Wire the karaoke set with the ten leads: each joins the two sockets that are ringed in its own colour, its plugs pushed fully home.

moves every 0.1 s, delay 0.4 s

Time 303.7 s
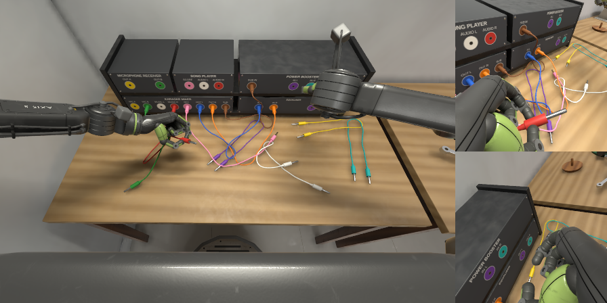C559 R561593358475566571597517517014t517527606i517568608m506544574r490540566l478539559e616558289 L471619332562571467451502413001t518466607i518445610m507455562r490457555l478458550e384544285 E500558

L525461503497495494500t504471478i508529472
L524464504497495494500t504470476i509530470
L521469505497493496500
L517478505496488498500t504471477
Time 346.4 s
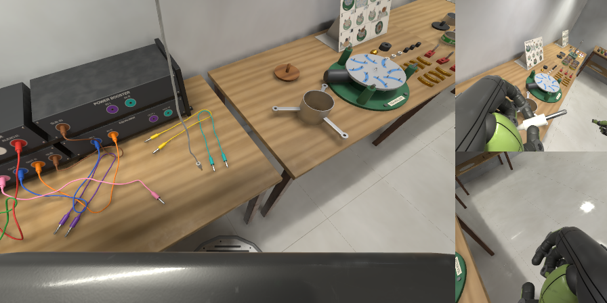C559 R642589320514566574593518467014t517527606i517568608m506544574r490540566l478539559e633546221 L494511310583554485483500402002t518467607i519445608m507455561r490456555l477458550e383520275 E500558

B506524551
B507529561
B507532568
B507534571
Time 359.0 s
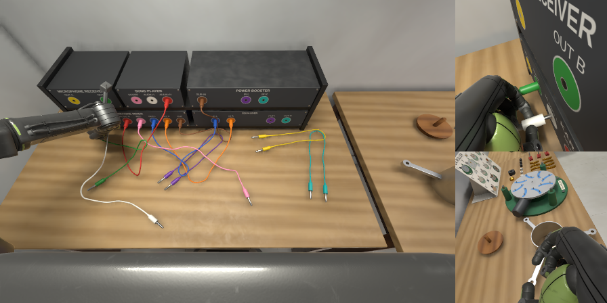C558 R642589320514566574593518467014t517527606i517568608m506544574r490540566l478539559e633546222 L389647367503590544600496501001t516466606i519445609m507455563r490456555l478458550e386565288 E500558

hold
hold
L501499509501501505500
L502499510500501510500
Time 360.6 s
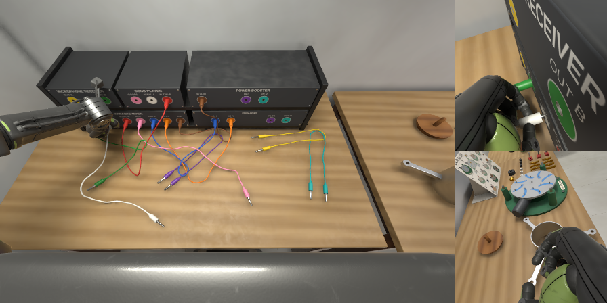C558 R642588320514566574593518467014t517527606i517568608m506544574r490540566l478539559e634546221 L391647369515589544598483501000t515462604i518442608m507455563r490456555l478458550e385564286 E500558

hold
hold
hold
L501497507
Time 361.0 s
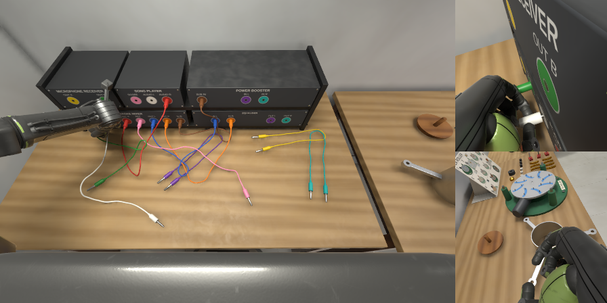C558 R642588320514566574593518467014t517527606i517568608m506544574r490540566l478539559e634546221 L390647369503590544600496501000t515462604i518442608m507455563r490456555l478458550e387565288 E500558

L501498509
L501497511
L501497512
L501497511
L501497511
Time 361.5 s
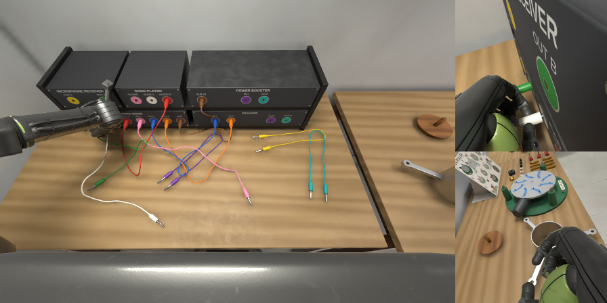C558 R642588320514566574593518467014t517527606i517568608m506544574r490540566l478539559e634546221 L390647369503590544600496501000t515462604i518442608m507455563r490456555l478458550e387565288 E500558

hold
hold
hold
Le501509498
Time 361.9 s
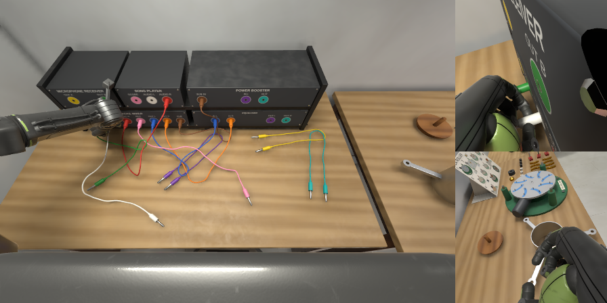C558 R642588320514566574593518467014t517527606i517568608m506544574r490540566l478539559e633546222 L390647370503590544600496501000t514462604i518442608m507455563r490456555l478458550e388566290 E500558

Le500518493
Le501520493
Le502519494
Le503518495
Le504519494
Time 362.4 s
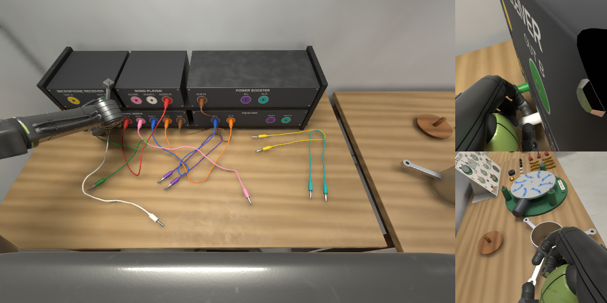C558 R642588320514566574593518467014t517527606i517568608m506544574r490540566l478539559e633546222 L390647370503590544600496501000t514462604i518442608m507455563r490456555l478458550e388567289 E500558

L501497511e506520495
Le507519496
Le508519496
Le509520496
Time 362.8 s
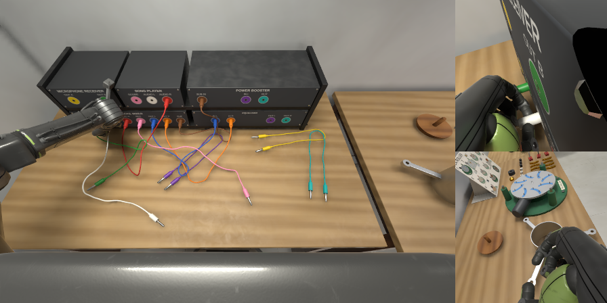C558 R642588320514566574593518467014t517527606i517568608m506544574r490540566l478539559e634546222 L390647371503590544600496501000t514462604i518442608m507455563r490456555l478458550e388576285 E500558

Le510520496
L500496510e512520497
Le513520497
Le515520498
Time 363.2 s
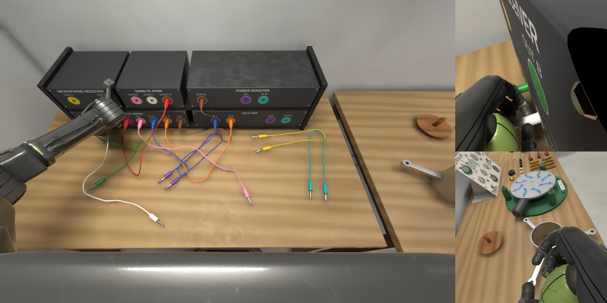C558 R642589320514566574593518467014t517527606i517568608m506544574r490540566l478539559e634546222 L391648371503590544600496502000t513462604i518442608m507455563r490456555l478458550e389584281 E500558

L500496511501501501500e517520499
Le518519499
Le519519499
Le521518500
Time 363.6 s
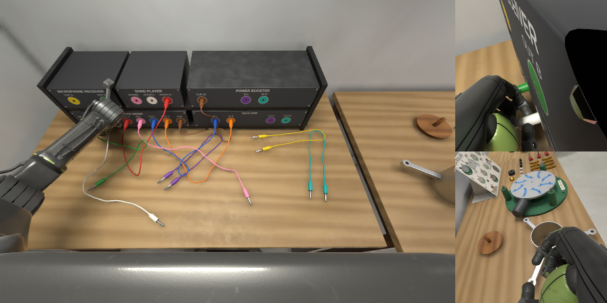C558 R642589320514566574593518467014t517527606i517568608m506544574r490540566l478539559e634546222 L391648371503590543600496502000t513462604i518442608m507455563r490456555l478458550e393593278 E500558

Le522517501
Le524516502
Le526515503
L499496510e527513504
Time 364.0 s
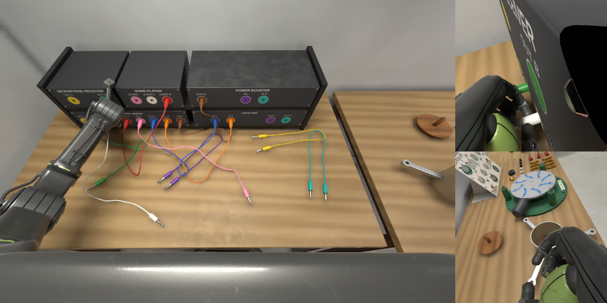C558 R642588320514566574593518467014t517527606i517568608m506544574r490540566l478539559e633546222 L391647371502590543600497502000t513462603i518442608m507455563r490456555l478458550e400602276 E500558

Le528511505
Le529509507
R498500503500499500500 L499497509t507479487i507528481e527508507
R492501507500495500500 L498498503t502492496i502511495e516506501
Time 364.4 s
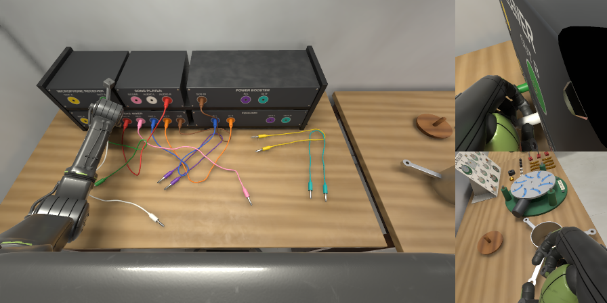C558 R642588320514566574593518467014t517527606i517568608m506544574r490540566l478539559e633546222 L391647371503590543600496502000t513462603i518442608m507455563r490456555l478458550e409610275 E500558

R485502513500488500500 L498498498t500501500i500499500
R473503520499479500500 L498499498t500503499i500497499
R464504525499471500500 L498500498499500500500t499505499i499496499
R458505526500467500500 Lt501511502i499491499m500501505r500502504l501502504
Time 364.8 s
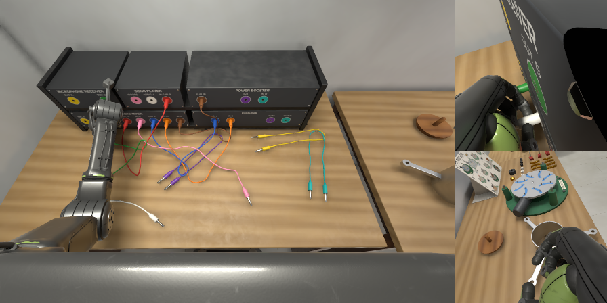C558 R641589320513565575593518468014t517527606i517568608m506544574r490540566l478539559e633546222 L390647371503590544600496502000t513462604i518442608m507455563r490456555l478458550e421615275 E500558

R457505526501466500500 L499498498t503512504m500501506r500501503l501503504
R459505528500466501500 L499497497t504506502i500495499m500500506r500501505l500501504
R465504529500468501500 L500495496t503503501m500500506r500501503l500501502
R476504525501475500500 L501490492500501500500t502501500i500501500m500500505r500503504l500500502
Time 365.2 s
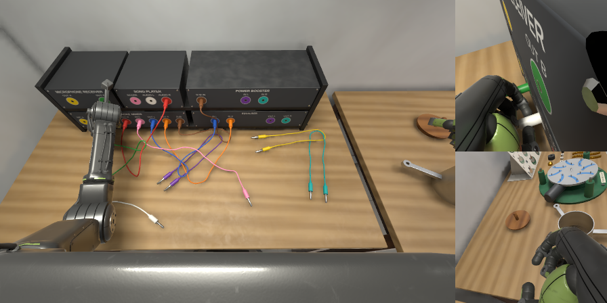C559 R628591329487566574598518502014t517527606i517568608m506544574r490540566l478539559e634546221 L390647369503590544600496501005t513467603i518438608m507455563r490456555l478458550e422617272 E500558

R487503518501483500500 L500485487500503501500m499501504r500502504
R494500509500492500500 L502485478501509500500t500499500r500501505l501500502
R498498502500498500500 L505489469501516500500m500500501
L510493462501524500500m500500501l501500502
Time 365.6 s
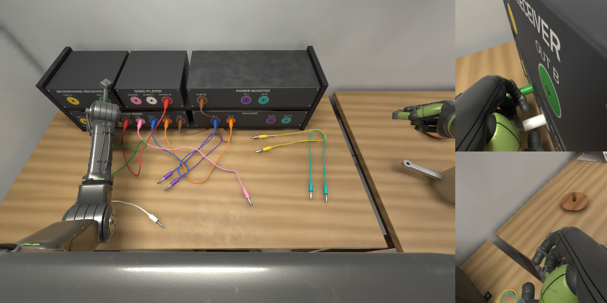C559 R610594341454566559586518547014t517527606i517568608m506544574r490540566l478539559e635546227 L390646368503590543600496501016t517474606i518431607m507456571r490458561l478460555e422617272 E500558

R499498498 L516497459502530500500e473502440
L521499459502532500500l500500502e471495439
L525499460501533499500e471488442
L527499461501533499500e471481446
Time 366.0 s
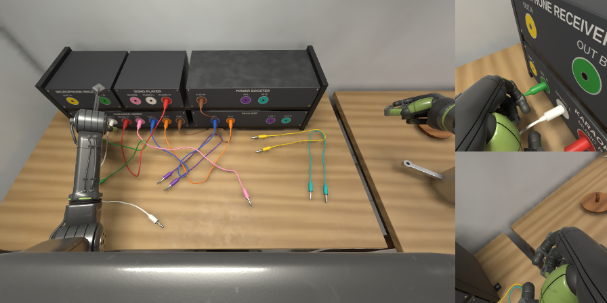C559 R608594344448566554581518557014t517527606i517568608m506544574r490540566l478539559e635547231 L392641357510590543599497483015t517474606i517432608m506456574r490460566l479461557e418620261 E500558

L527499461502533499500
L526500462502533498500
L526500462501533498500
L526500462501533498500
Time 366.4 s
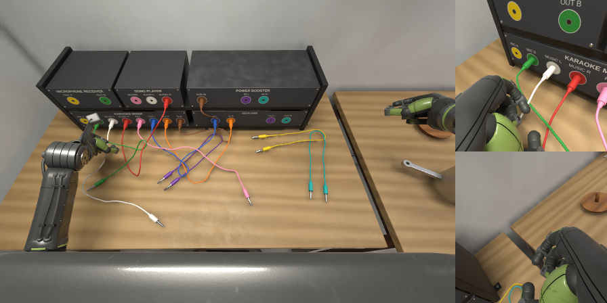C558 R608594344448566554581518556014t517527606i517568608m506544574r490540566l478539559e635547232 L403640339529589535579498439014t517474606i517432608m506457574r490460566l478461559e407618236 E500558

L526500462501533498500
L526501462500532498500
L526502462500532498500e477463496
L524508465500533498500e484475503
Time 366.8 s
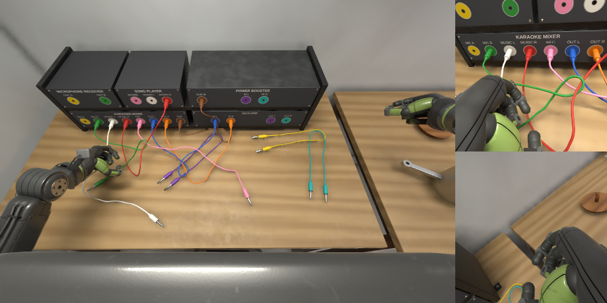C558 R608594344448566554581518556014t517527606i517568608m506544574r490540566l478539559e635547232 L416640321544588518541498409014t517474606i517432608m506457574r490460566l478461559e394605216 E500558

L521516468500532498500
L518524472500531498500
L515528476500529498500
L510523483500522498500
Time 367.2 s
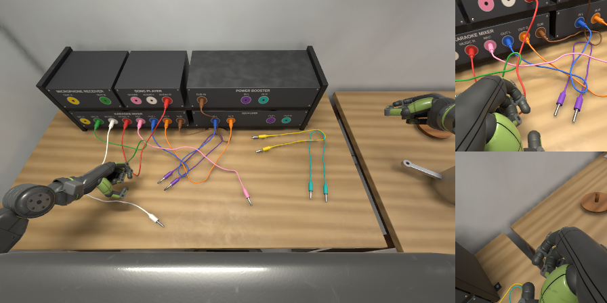C558 R608594344448566554581518556014t517527606i517568608m506544574r490540566l478539559e635547232 L428641304550587495493499400014t517474606i517432608m506457574r490460566l478461559e382587210 E500558

L506515489500514499500
L503507494500507500500
hold
hold
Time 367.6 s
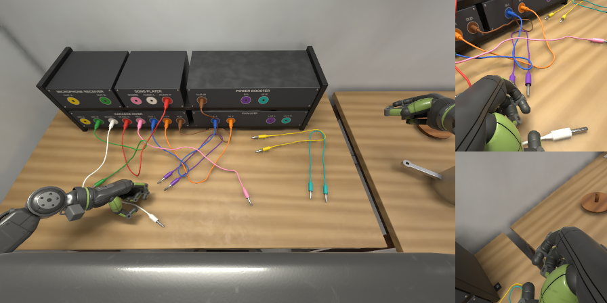C558 R608594344448566554581518556014t517527606i517568608m506544574r490540566l478539559e635547232 L435650292546585475454499411014t517474606i517432608m506457574r490460566l478461559e380586215 E500558

hold
hold
hold
R499500501 L499500501
hold
